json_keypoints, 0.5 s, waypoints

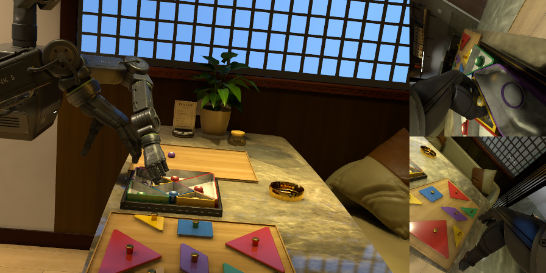R 365 -442 263, 0 0 -100, 100 0 0, 81, tips 13 -10 103, 18 89 104, 3 90 105, -11 90 102, -24 88 86. L 442 61 37, 43 1 -90, -2 100 0, 18, tips 13 -18 104, 13 -61 105, 5 -36 62, -8 -33 54, -18 -33 49. Base. Camera 504 -1380 539, 4 97 -23, 99 -2 10
{"right": {"points": [365.1, -442.0, 382.6, 314.6, -441.8, 262.7, 415.2, -441.7, 262.5], "thumb": [12.5, -10.4, 103.3], "index": [17.7, 89.0, 104.3], "middle": [3.3, 89.6, 105.3], "ring": [-10.5, 89.9, 102.2], "little": [-23.7, 87.8, 85.8]}, "left": {"points": [391.1, 60.4, 145.1, 442.0, 80.3, 36.6, 442.6, 42.2, 36.6], "thumb": [12.8, -17.7, 104.5], "index": [12.9, -60.7, 105.1], "middle": [5.2, -36.1, 61.6], "ring": [-8.1, -33.3, 54.5], "little": [-18.0, -33.4, 48.8]}, "base": [0.0, 0.0, 0.000]}

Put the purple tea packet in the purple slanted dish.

{"right": {"points": [365.1, -442.0, 382.7, 314.5, -441.7, 262.8, 415.1, -441.6, 262.6]}, "left": {"points": [390.4, 60.9, 178.4, 441.3, 80.6, 69.9, 441.9, 42.8, 69.9], "thumb": [12.6, -17.8, 104.5], "index": [12.8, -61.1, 105.6], "middle": [5.2, -36.1, 62.6], "ring": [-8.1, -33.3, 55.0], "little": [-17.9, -33.4, 49.3]}, "base": [0.1, 0.2, 0.000]}
